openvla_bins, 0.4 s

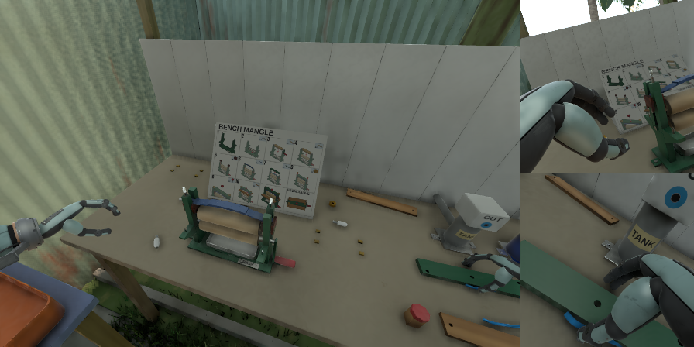R 607 288 562, -34 71 62, 27 -56 78, 63, tips 13 1 104, 17 77 106, 3 77 105. L -364 117 482, 67 40 62, -17 90 -40, 31, tips 13 -18 104, 18 -61 105, 3 -61 105. Base. Camera 578, 1 -81 -58

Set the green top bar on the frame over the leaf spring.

127 131 130 128 128 128 180 128 133 128 128 124 128 128 124 128 128 128 128 128 128 128 98 128 128 128 128 128 128 128 128 128 128 128 128
